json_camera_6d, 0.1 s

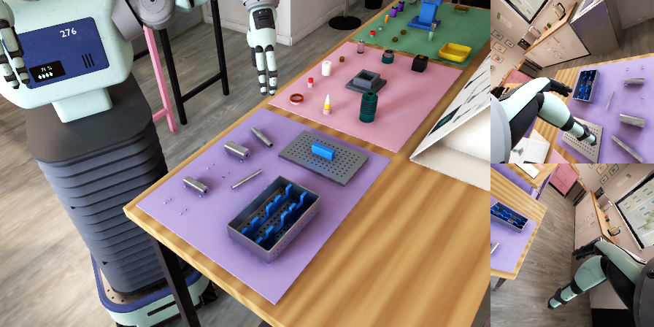R -330 -146 571, 8 74 67, 43 58 -69, 81, tips 13 -10 103, 18 89 104, 3 89 105. L 29 -163 722, 2 72 69, -18 -67 71, 81, tips 13 10 103, 18 -89 104, 3 -90 105. Base. Camera 571, -8 -74 -67
{"right": {"position": [-0.330, -0.146, 0.571], "rotation": [0.901, -0.342, 0.267, 0.427, 0.585, -0.690], "gripper": 0.081, "thumb": [0.013, -0.010, 0.103], "index": [0.018, 0.089, 0.104], "middle": [0.003, 0.089, 0.105]}, "left": {"position": [0.029, -0.163, 0.722], "rotation": [-0.983, 0.144, -0.116, -0.184, -0.675, 0.715], "gripper": 0.081, "thumb": [0.013, 0.010, 0.103], "index": [0.018, -0.089, 0.104], "middle": [0.003, -0.090, 0.105]}, "base": [0.000, 0.000, 0.000]}

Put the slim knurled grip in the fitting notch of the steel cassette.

{"right": {"position": [-0.330, -0.145, 0.571], "rotation": [0.901, -0.343, 0.267, 0.427, 0.585, -0.689], "gripper": 0.081, "thumb": [0.013, -0.010, 0.103], "index": [0.018, 0.089, 0.104], "middle": [0.003, 0.089, 0.105]}, "left": {"position": [-0.005, -0.123, 0.721], "rotation": [-0.995, -0.058, 0.075, 0.094, -0.699, 0.709], "gripper": 0.081, "thumb": [0.013, 0.010, 0.103], "index": [0.018, -0.089, 0.104], "middle": [0.003, -0.090, 0.105]}, "base": [0.000, 0.000, 0.000]}
